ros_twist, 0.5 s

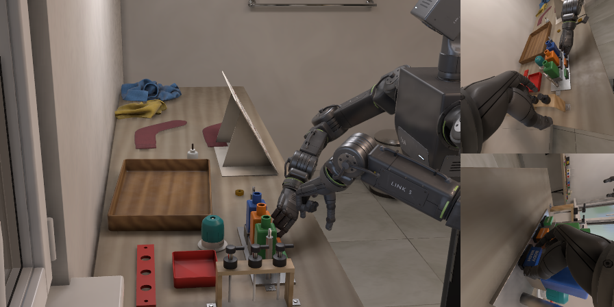R 450 -75 31, 56 -1 -83, 1 100 0, 28, tips 12 11 104, 12 65 106, 5 38 53, -8 36 47, -18 35 42. L 438 259 231, 0 0 -100, -57 82 0, 39, tips 13 -4 104, 13 -75 106, 5 -37 62, -9 -34 55, -18 -33 50. Base. Camera 783 1461 835, -12 -93 -35, -99 13 2

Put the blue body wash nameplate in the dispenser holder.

right_twist: {linear: {x: 0.000, y: -0.001, z: 0.002}, angular: {x: 0.00, y: 0.00, z: 0.00}}
right_gripper: {position: 0.040}
right_thumb: {thumb_x: -0.001, thumb_y: -0.016, thumb_z: 0.000}
right_index: {index_x: 0.001, index_y: 0.024, index_z: -0.001}
right_middle: {middle_x: 0.000, middle_y: -0.003, middle_z: 0.009}
right_ring: {ring_x: 0.000, ring_y: -0.001, ring_z: 0.005}
right_little: {little_x: 0.000, little_y: -0.002, little_z: 0.006}
left_twist: {linear: {x: 0.000, y: 0.000, z: 0.000}, angular: {x: 0.00, y: 0.00, z: 0.00}}
left_gripper: {position: 0.040}
left_thumb: {thumb_x: 0.000, thumb_y: 0.000, thumb_z: 0.000}
left_index: {index_x: 0.000, index_y: 0.000, index_z: 0.000}
left_middle: {middle_x: 0.000, middle_y: 0.000, middle_z: 0.000}
left_ring: {ring_x: 0.000, ring_y: 0.000, ring_z: 0.000}
left_little: {little_x: 0.000, little_y: 0.000, little_z: 0.000}
cmd_vel: {linear: {x: 0.000, y: 0.000}, angular: {z: 0.000}}
